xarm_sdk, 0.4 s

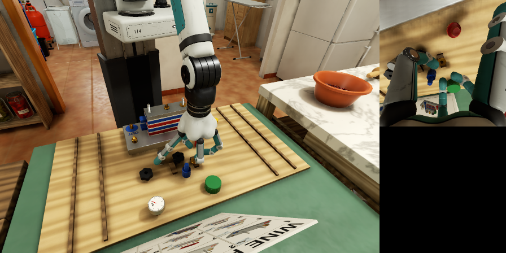R 612 -107 58, 0 0 -100, 99 10 0, 34, tips 0 -25 132, 113 -37 129, 15 20 132, -14 20 132, -113 -37 129. Base. Camera 914 -370 481, -61 48 -63, 60 80 3
arm.set_servo_cartesian([611.6, -106.8, 58.3, 179.9, -0.1, 96.0])
arm.set_gripper_position(181)
arm.move_thumb(0.0, -25.4, 132.2)
arm.move_index(112.7, -36.9, 129.3)
arm.move_middle(14.8, 20.2, 132.4)
arm.move_ring(-14.2, 19.6, 132.3)
arm.move_little(-112.9, -36.7, 129.0)
base.move(0.0, 0.0, 0.0)

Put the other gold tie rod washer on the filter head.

arm.set_servo_cartesian([609.5, -107.6, 29.2, 180.1, -0.1, 90.9])
arm.set_gripper_position(179)
arm.move_thumb(0.0, -25.3, 132.2)
arm.move_index(112.7, -37.0, 129.5)
arm.move_middle(14.1, 19.6, 132.4)
arm.move_ring(-14.8, 19.2, 132.2)
arm.move_little(-112.6, -36.2, 128.9)
